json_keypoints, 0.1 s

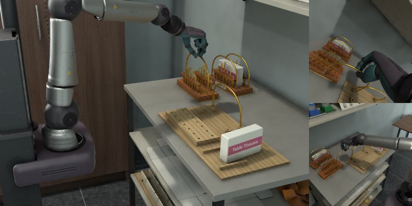R 602 127 212, 29 1 -96, 96 5 29, 2, tips 15 37 124, 24 54 125, 7 54 125, -10 42 56, -22 42 51. Base. Camera -50 -1226 668, 30 86 -41, 94 -33 0
{"arm": {"points": [567.3, 125.8, 326.9, 591.5, 126.5, 208.9, 612.3, 127.5, 215.2], "thumb": [15.4, 37.3, 123.7], "index": [23.7, 54.1, 124.9], "middle": [6.8, 53.8, 125.2], "ring": [-9.8, 42.5, 56.1], "little": [-21.9, 41.6, 50.7]}, "base": [0.0, 0.0, 0.000]}

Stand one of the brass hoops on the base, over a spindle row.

{"arm": {"points": [575.1, 201.0, 335.3, 601.0, 201.7, 217.7, 620.1, 202.5, 223.6], "thumb": [16.3, 47.5, 120.7], "index": [22.6, 49.2, 123.1], "middle": [5.6, 48.4, 122.2], "ring": [-9.9, 42.0, 56.3], "little": [-21.4, 41.3, 50.9]}}
